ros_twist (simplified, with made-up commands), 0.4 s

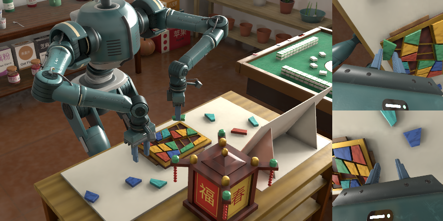R 436 -233 64, 0 0 -100, -5 -100 0, 42. L 369 47 74, 0 0 -100, 70 -71 0, 27. Base. Camera 1298 -1035 991, -57 62 -53, 74 67 -1

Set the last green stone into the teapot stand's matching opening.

right_twist: {linear: {x: -0.014, y: -0.271, z: -0.001}, angular: {x: 0.00, y: 0.00, z: 0.31}}
right_gripper: {position: 0.042}
left_twist: {linear: {x: 0.050, y: -0.146, z: 0.001}, angular: {x: 0.00, y: 0.00, z: 0.55}}
left_gripper: {position: 0.023}
cmd_vel: {linear: {x: 0.000, y: 0.000}, angular: {z: 0.000}}
